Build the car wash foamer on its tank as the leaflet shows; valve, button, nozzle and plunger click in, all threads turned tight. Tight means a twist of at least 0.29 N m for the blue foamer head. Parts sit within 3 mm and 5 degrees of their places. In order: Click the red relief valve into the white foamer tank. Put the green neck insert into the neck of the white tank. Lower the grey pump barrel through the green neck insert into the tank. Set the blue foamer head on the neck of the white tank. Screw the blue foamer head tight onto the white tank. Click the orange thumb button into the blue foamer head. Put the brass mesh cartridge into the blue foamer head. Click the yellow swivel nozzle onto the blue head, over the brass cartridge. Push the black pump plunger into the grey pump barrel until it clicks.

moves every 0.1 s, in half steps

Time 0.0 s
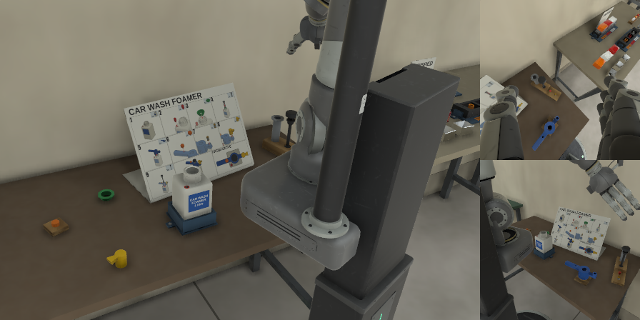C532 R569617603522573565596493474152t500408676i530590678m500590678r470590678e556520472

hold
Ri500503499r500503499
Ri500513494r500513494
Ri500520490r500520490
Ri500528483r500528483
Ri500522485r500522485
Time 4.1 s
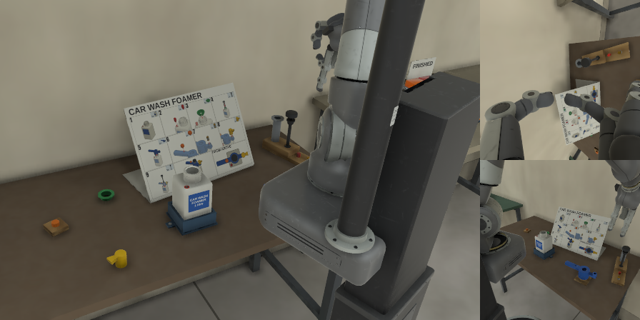C532 R569625622461571559524570433016t500478657i530623659m500517659r470623659e568525501

hold
hold
hold
hold
hold
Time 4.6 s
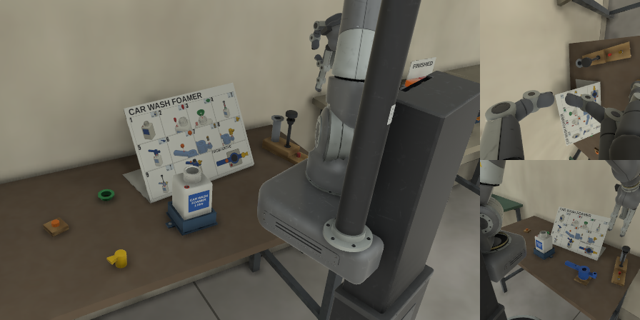C532 R568625623461571559524570432018t500478658i530624657m500519660r470624657e567525502

hold
hold
R500502500
R500512500e500512500
R500522500e500524500
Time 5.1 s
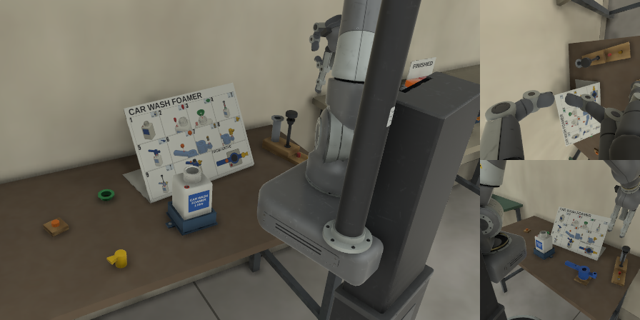C532 R568627623461571559524570432018t500478658i530624657m500519660r470624657e567526502

R500532500e501534498
R500540500e500540500
R500550500e501544503
R500550500e500544504
R500546500e501542503
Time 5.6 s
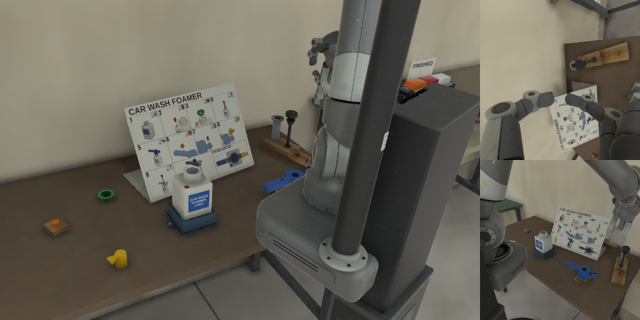C532 R568639623461571559524570432018t500478658i530624657m500519660r470624657e568537503

R498542499e500540500
R500538500e498540499
R500538500e498540499
R500540500e500540500
R500538500e501540498
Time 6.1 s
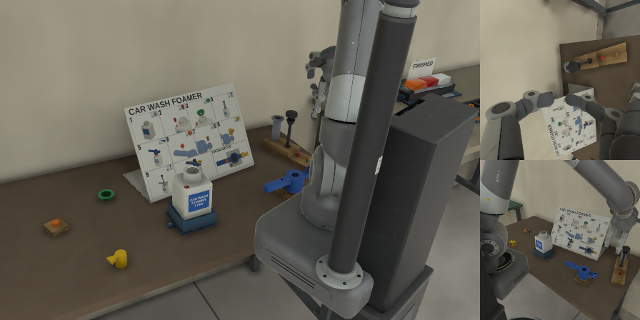C532 R568651623461571559524570432018t500478658i530624657m500519660r470624657e567548503

R500540500e501540498
R500540500e500540500
R500540500e500540500
R500540500e500540500
R501538498e498540499
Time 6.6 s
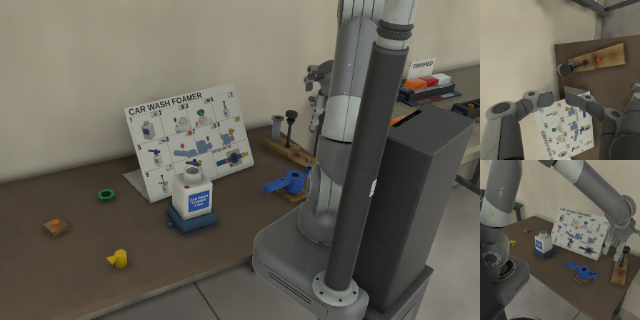C532 R568662623461571559524570432018t500478658i530624657m500519660r470624657e568560503

R501538498e498540499
R498540499e500540500
R500540500e500540500
R500538500e501540498
R500532500e500540496
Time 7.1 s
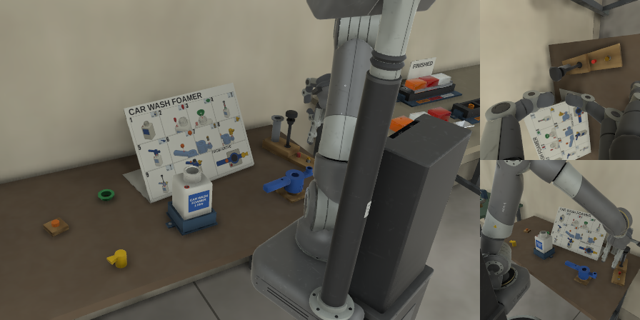C532 R568673623461571559524570432018t500478658i530624657m500519660r470624657e568571502

R500522500e499534495
R500512500e499518497
hold
hold
hold
hold
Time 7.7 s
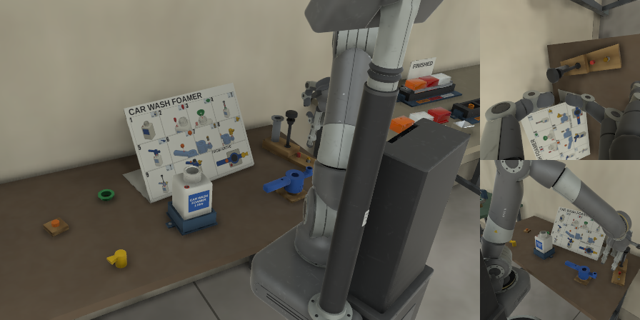C532 R568675623461571559524570432018t500478658i530624657m500519660r470624657e567575502

hold
R503514506491506504500
R508528514480512507500
R509544519469520510500
R509556517461526512500
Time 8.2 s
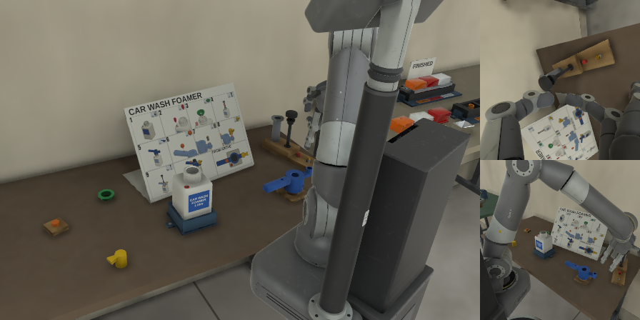C532 R570682626463578550511557419018t500478658i530624657m500519660r470624657e567578509

R505558515456530511500
R505556515455532509500
R504556514457532507500
R505556512458534505500
R506560513460534502500
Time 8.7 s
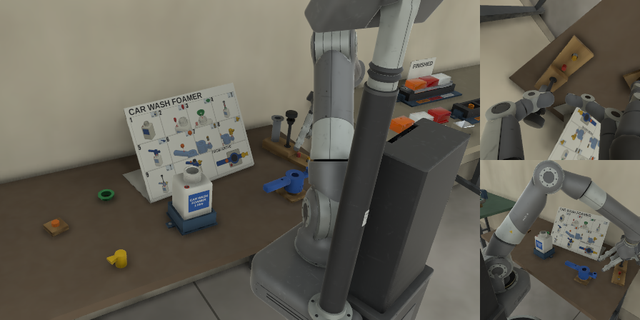C532 R571698629468592524480519404018t500478658i530624657m500519660r470624657e561589528

R506562513462532501500
R505558512470526499500
R504548509482516499500
R502528504493508500500
hold
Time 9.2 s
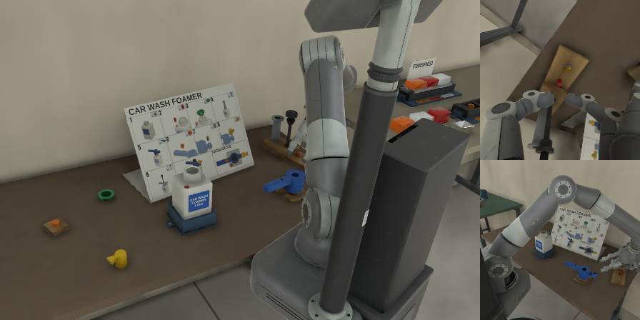C532 R572711631471595511463500407018t500478658i530624657m500519660r470624657e558601541

hold
hold
R494520503
R488542505501500498500
R485548505
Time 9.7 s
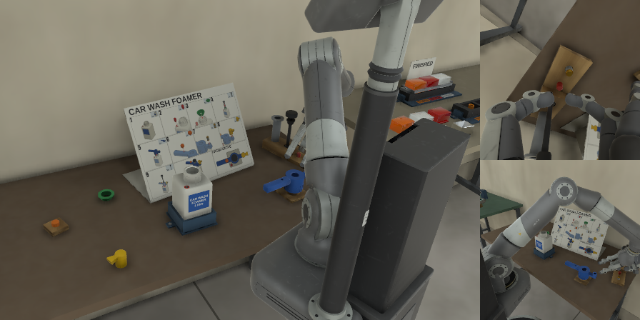C532 R571716632471595512463500407018t500478658i530624657m500519660r470624657e557603543

R486540504
R489532503
R492526502
R495516501
hold
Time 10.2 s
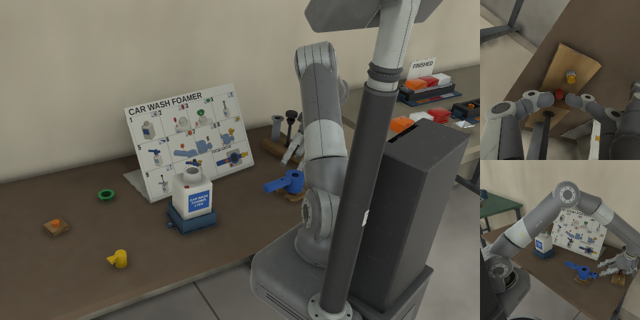C532 R568723632472595512463500407018t500478658i530624657m500519660r470624657e556607546

hold
hold
R503498499t500504500m500496500
Rt500505500m500495500
Rt500505500m500495500
Rt500504500m500495500
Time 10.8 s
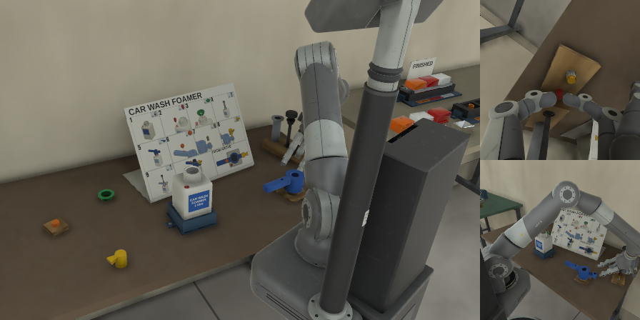C532 R569723632472595512463501407009t500482658i530624657m500514660r470624657e556607546

Rt500503500m500495500
Rt500503500m500495500
Rt500500499m500497498
Rt500503497i500495504m500493495r500495504
R500502500t500506495i500493506m500489492r500493506
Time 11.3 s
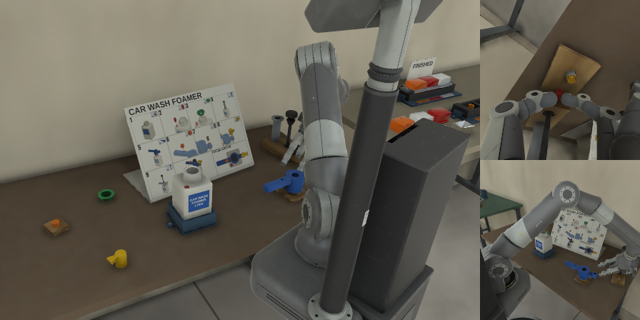C532 R569723632472595512463501407006t500483658i530622659m500512660r470622659e556607546

Rt500507496i500492506m500488493r500492506
Rt500508495i500492506r500492506
Rt500508496i500492506r500492506
Ri500492505r500492505
Ri500492505r500492505
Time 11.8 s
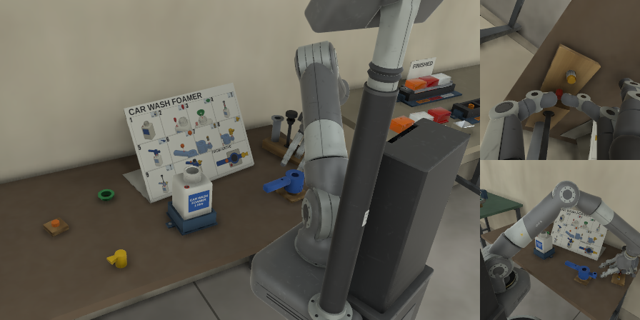C532 R569723632472595512463501407006t500483658i530610668m500512660r470610668e556607546

Ri500492505r500492505
R500498500i500492505r500492505
R500480500i500492505r500492505
R499460497i500492504r500492504
R493438477e498458464
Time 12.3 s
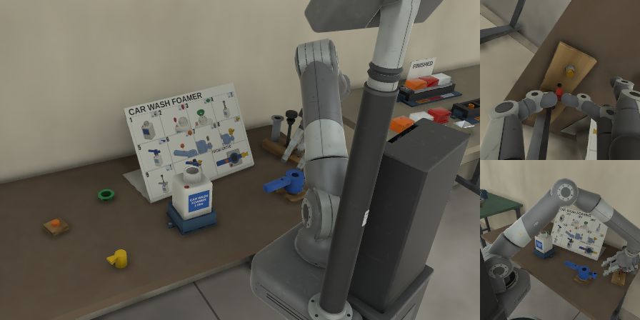C532 R569717631472595512463501407006t500483658i530598675m500512660r470598675e555605544

R482424455500498500500e494440443
R470416436502492497500i500497501r500497501e486430425
R460420426501486494500e483428411
R452428421505478491500
R448434419506470490500
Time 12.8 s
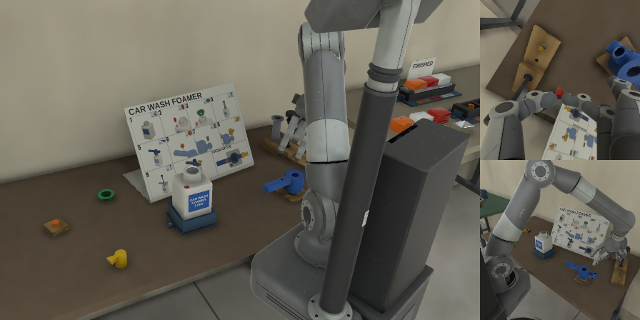C532 R559696613475596513476507403006t500483658i530594676m500512660r470594676e552586522

R444440418507466488500
R443448420507462488500
R440454421507460488500
R437458421506460490500
R434462422505458491500
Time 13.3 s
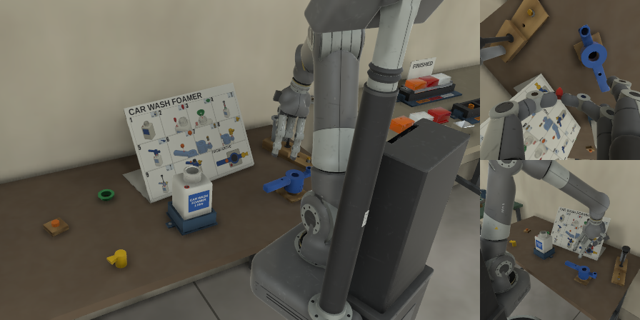C532 R543683591480597513512516402006t500483658i530594676m500512660r470594676e554574495

R433466424504456493500
R433470424501454494500
R431472425499454495500
R430476426497454494500
R429480428496454495500
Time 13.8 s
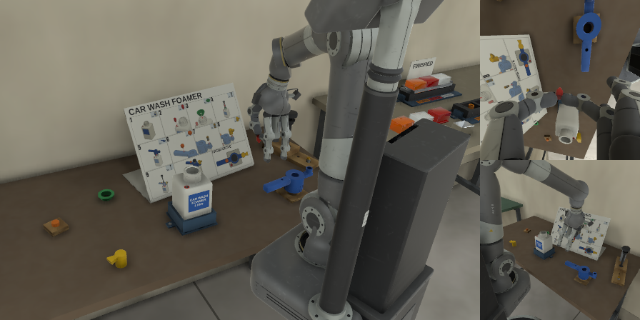C532 R524675570482598506553515417006t500483658i530594676m500512660r470594676e561570478

R428484430495454497500
R427488427492456498500
R426490429489456498500
R425494430487456499500
R422498431484458500500
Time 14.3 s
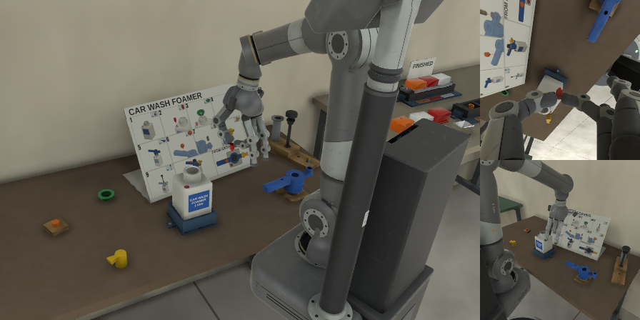C532 R504672550485598491583508445006t500483658i530594676m500512660r470594676e561570476

R420502430484460500500
R419508429482462499500
R418516431482464499500
R418528434484468500500
R427540439488476500500
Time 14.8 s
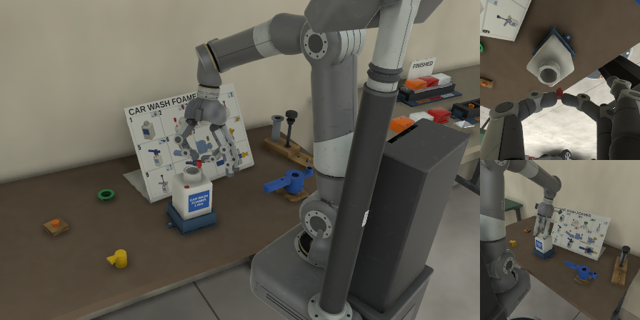C532 R481677531493596473597500475006t500483658i530594676m500512660r470594676e550571482

R451550457493486500500
R474550480
R493532496
R500510500
hold
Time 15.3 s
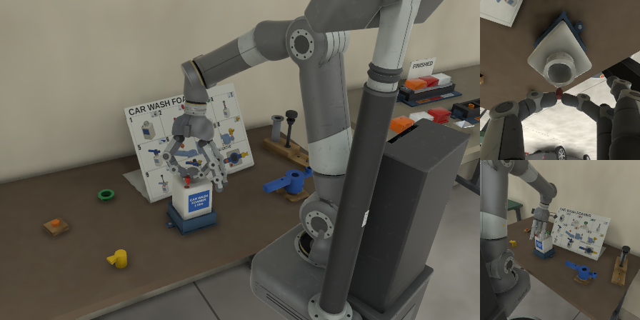C532 R476685526494595470598500479006t500483658i530594676m500512660r470594676e543573486

hold
R498508503
R495514504
R496510502
hold
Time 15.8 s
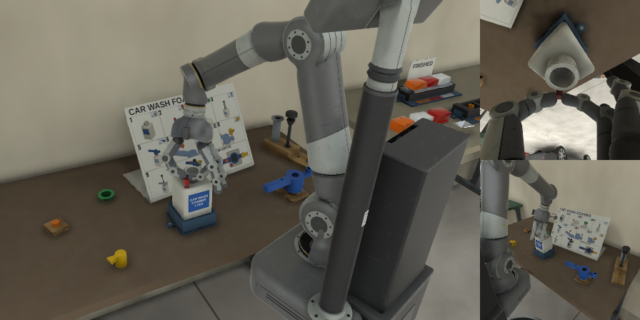C532 R476687527494595470598500479006t500483658i530594676m500512660r470594676e542574487

R500500500
hold
hold
R500506500
R498512499
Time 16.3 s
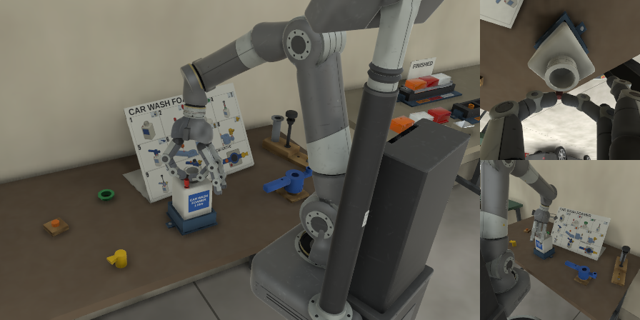C532 R476688527494595470598500479006t500483658i530594676m500512660r470594676e542574487

R498510499
hold
hold
R500512500
R500520500
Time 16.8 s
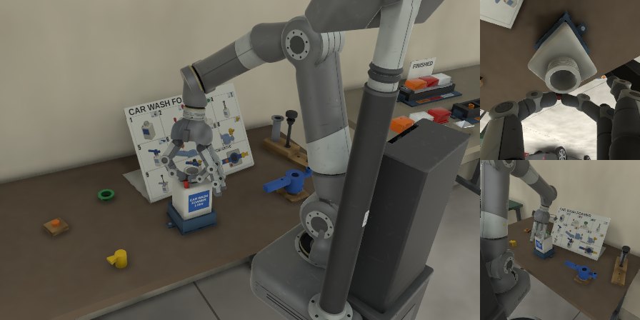C532 R475689527493595470598500479006t500482658i530594676m500512659r470594676e541574487

R500526500t500509495m500489496
R501524498
R504524498m500488495
hold
hold
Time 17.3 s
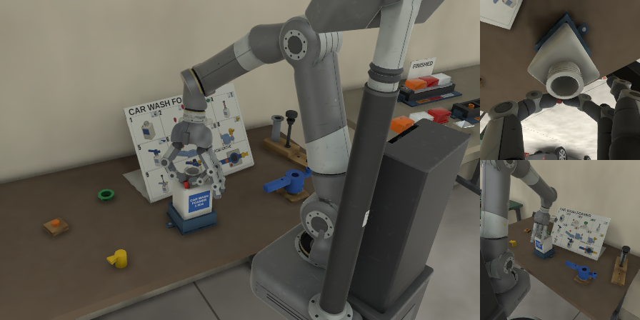C532 R475691527493595471598501479008t500483656i530594676m500514660r470594676e540574488

R502524497
R502530497
hold
R504528498
hold
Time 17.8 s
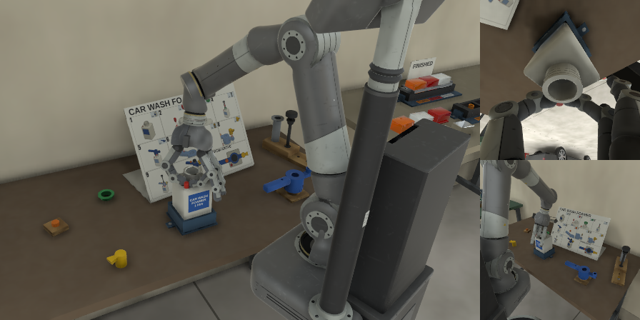C532 R475693527493595470598500479007t500484656i530594676m500514659r470594676e539575489

hold
R499508497t500505498m500489496
R499502497t500502500m500496499
R499500497t500499500m500501500
Rt500498500m500502500
Rt500496500m500504500
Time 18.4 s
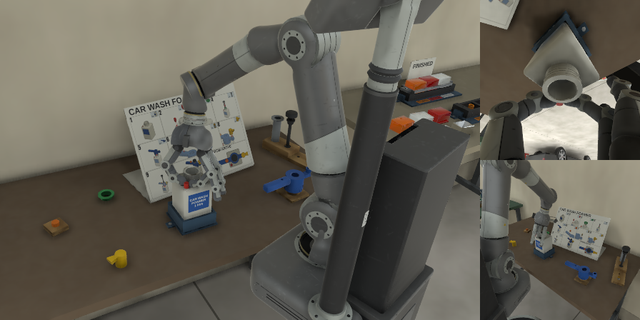C532 R475693527494595470598500479008t500483656i530594676m500514659r470594676e539575489

R500498500t500496500m500504500
R500480500t500496500
R500460500t500498500i500509496m500503500r500509496
R500454500t500498501i500519490r500519490
R500460500i500520489m500502501r500520489
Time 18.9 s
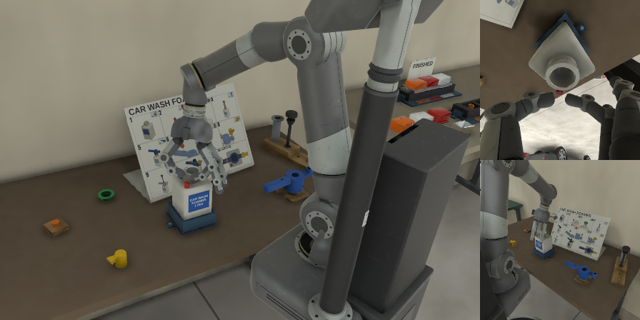C532 R475686527493595471598500479017t500479656i530603673m500519659r470603673e542574486

R500478500i500516489r500516489
R500494500i500512490r500512490
Ri500509492r500509492
Ri500507494r500507494
Rt500499501
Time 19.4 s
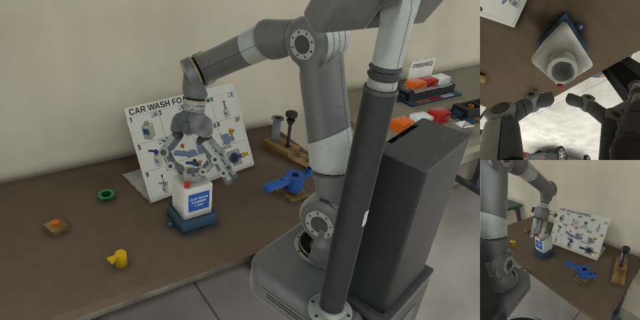C532 R475683527494595470598500479019t500478657i530622658m500520660r470622658e543573486

Rt500492509i500497503m500509508r500497503
Rt500473518i500486511m500530518r500486511
Rt500449520i500474517m500548519r500474517
Rt500443512i500472517m500554511r500472517
Rt500457503i500479511m500538502r500479511
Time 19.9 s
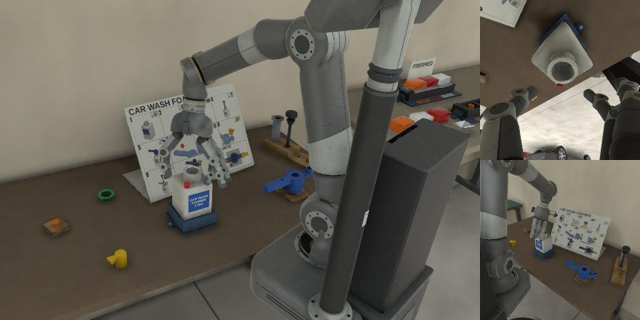C532 R475683527494595470598500479108t500435680i530601673m500566681r470601673e543573486

Rt500474497i500489505r500489505
Rt500487496m500511497
Rm500507498
R498496499t500501499i500496500m500499499r500496500
R488478493t500510499i500488500m500489499r500488500
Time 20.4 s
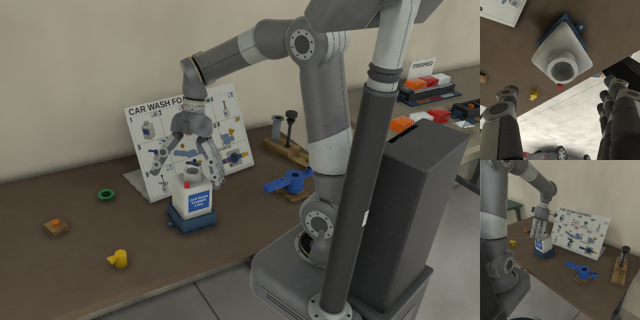C532 R475683527494595470598500479152t500409676i530589678m500588678r470589678e543573486

R471460486t500511500i500488500m500489500r500488500
R441462474t500510499i500489499m500490499r500489499
R411476471t500508500i500489500m500489500r500489500
R393498477t500507500i500488500m500489500r500488500
R391514487t500506500i500488500m500488500r500488500
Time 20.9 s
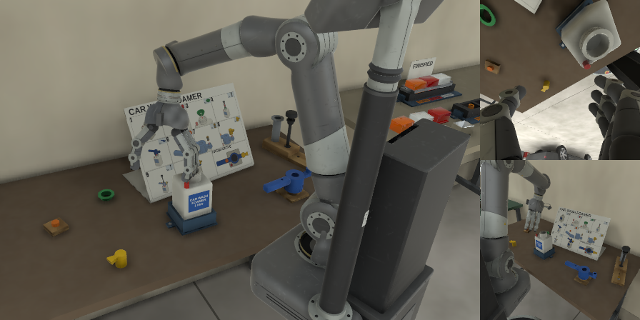C532 R457676521494595471598499479122t500424677i530570678m500569678r470570678e536575487

R394528503502500501500t500507499i500488500m500488500r500488500
R398536516506500501500t500508499i500488500m500488500r500488500
R403546531512500500500t500508499i500488500m500488500r500488500
R410552542518500501500t500509500i500488500m500488500r500488500
R421556556521498500500t500510500i500488500m500488500r500488500
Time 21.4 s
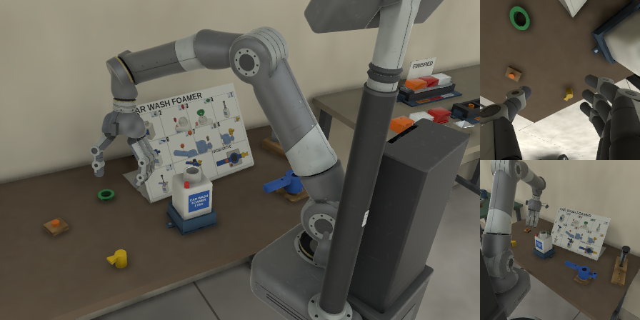C532 R429686526496597478598500480094t500434676i530552678m500552678r470552678e513588495

R431558566522498499500t500511500i500495500m500495500r500495500
R440560574522498499500t500511500i500495500m500495500r500495500
R449562579520498498500t500511500
R459560585517500498500t500511500e450564533
R469558584515500497500t500503500i500497500m500497500r500497500e461562535
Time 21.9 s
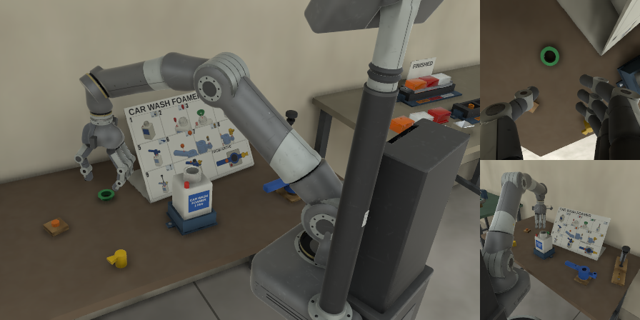C532 R413703546500600495598499482072t500449676i530544678m500544678r470544678e495605502

R481548572512500500500t500513498i500492499m500492499r500492499
R490536552t500502500i500499500m500499500r500499500
R498518531t500514498i500495499m500495499r500495499
R502506513t500499500i500504500m500504500r500504500
hold
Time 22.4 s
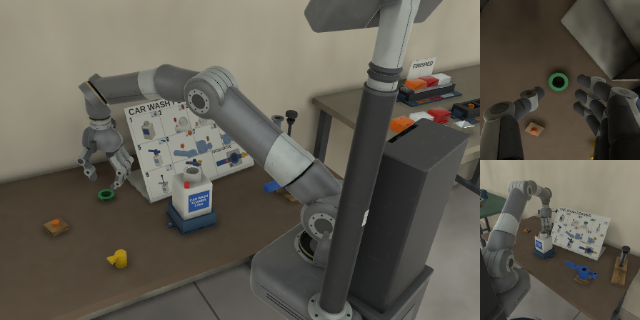C532 R410711558500600499598500482056t500459675i530539677m500539677r470539677e491614507

Rt500495501
R500504500
R499522502
R496542502
R496548502501498498500
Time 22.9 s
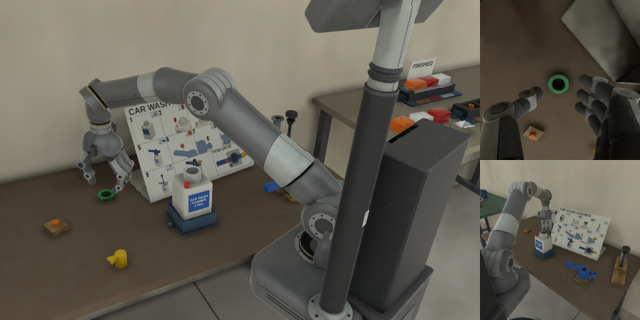C532 R410715558500600500598500482065t500455676i530543678m500543678r470543678e489616508

R497542501
R498536499
R500528500
R502516501
hold
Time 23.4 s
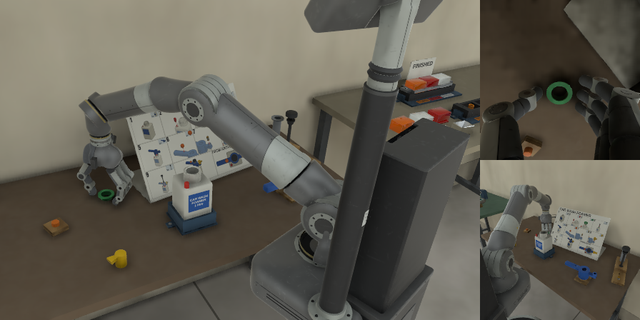C532 R410724558501600500598499483065t500454676i530543678m500543678r470543678e487620509

R500500500
hold
R500500500t500509500i500504500m500490500r500504500
Rm500488500
hold
hold
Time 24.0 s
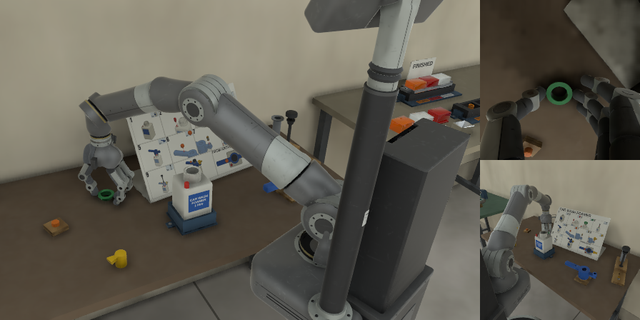C532 R410724559501600500598499482048t500461676i530546678m500533678r470546678e487620509

Rm500497501
Rt500503500m500495501
Rt500504499m500493500
Rt500505500m500491499
Rt500506500m500490498
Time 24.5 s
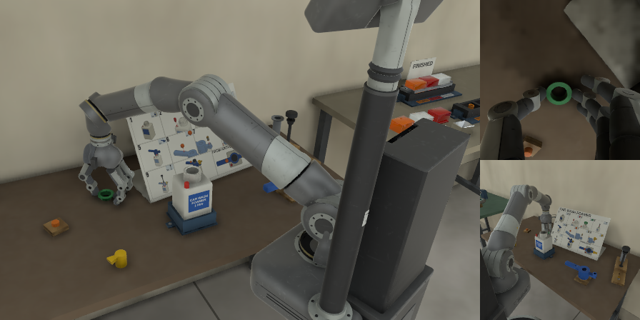C532 R410724559501600500598499482046t500462676i530547678m500532679r470547678e487620509

Rt500507499m500490496
Rm500491496
hold
hold
R499480497
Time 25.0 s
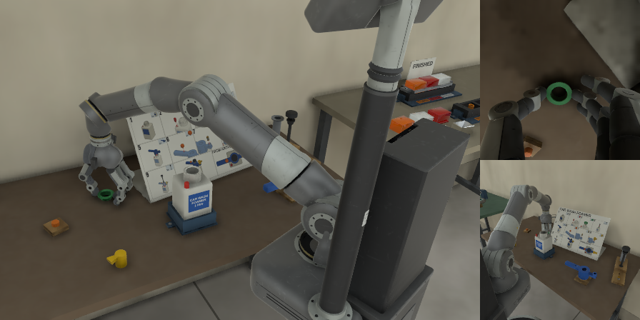C532 R410724558501600500598499482045t500463676i530547678m500531678r470547678e487620509

R498460492501500503500
R495440474506500513500
R493430457512498523500
R499424446517496531500e561394432
R506428450517496533500e566400418
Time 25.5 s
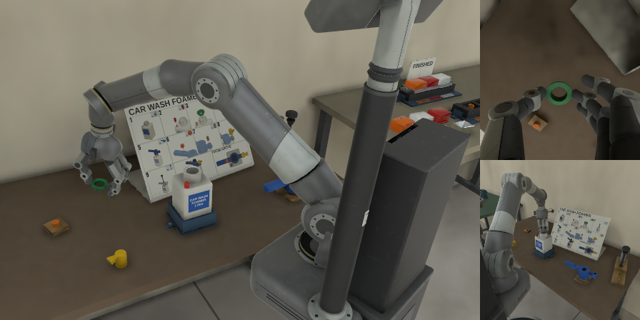C532 R408708550485598508597517485045t500463676i530547678m500531678r470547678e497602498

R515426455518496536500e575408416
R524422459519494539500e593412429
R544418465518494536500
R561416471517494531500
R575420479515494518500
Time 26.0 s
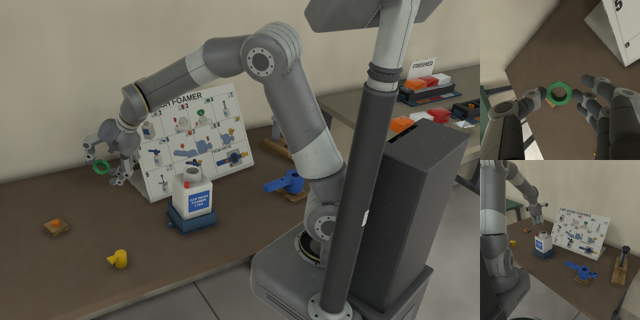C532 R417686540452585523586551495045t500463676i530547678m500531678r470547678e524578481

R589428487512494507500
R598442495507494492500
R606454502501494482500
R604468508496496472500
R602480509488496461500
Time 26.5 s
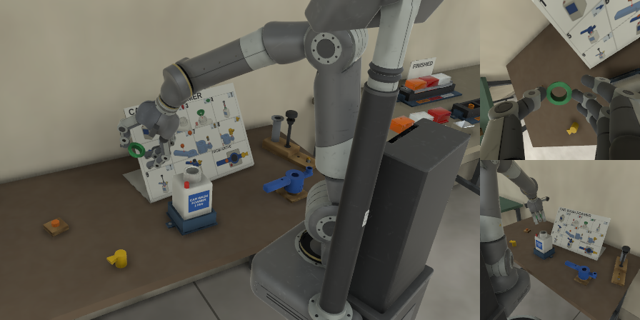C532 R444671538456586524589545503045t500463676i530547678m500531678r470547678e551570475

R596490510482496455500
R593498508479496453500
R591510503476496454500
R591522500474496457500
R575534498479496469500
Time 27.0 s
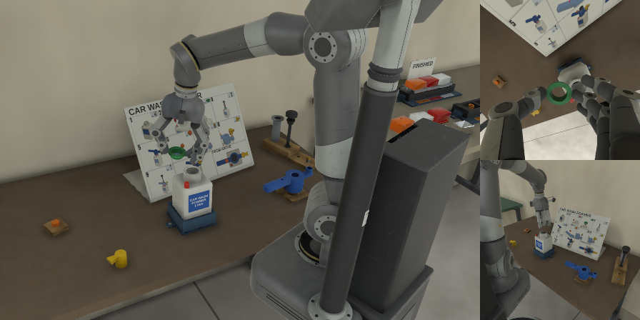C532 R470672538492600505600508502045t500463676i530547678m500531678r470547678e549571477

R554542495490498482500
R533532496
R513514498
hold
hold
